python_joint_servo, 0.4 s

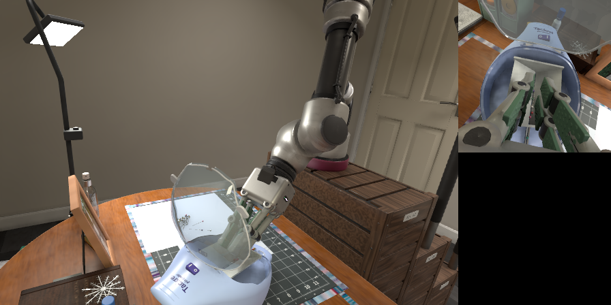R joints -38 34 115 55 -20 143, 807 214 124, 68 19 -71, 27 -96 0, 13. Camera 1041 560 440, -48 -82 -32, -87 49 8
arm.servo_j([-0.667, 0.591, 2.006, 0.964, -0.341, 2.490])
arm.gripper.move(0.013)

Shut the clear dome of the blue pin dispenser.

arm.servo_j([-0.663, 0.590, 2.008, 0.958, -0.340, 2.493])
